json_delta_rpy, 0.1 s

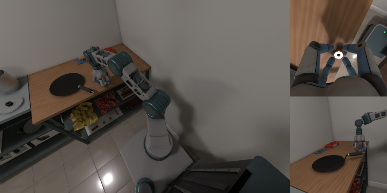R 686 78 31, 1 -1 -100, -92 38 -1, 44, tips 0 -32 157, 31 0 157, 0 31 157, -31 0 157. Base. Camera 1 123 661, 49 -32 -81, -55 -83 0

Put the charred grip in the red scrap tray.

{"arm": {"grip": 0.41}}
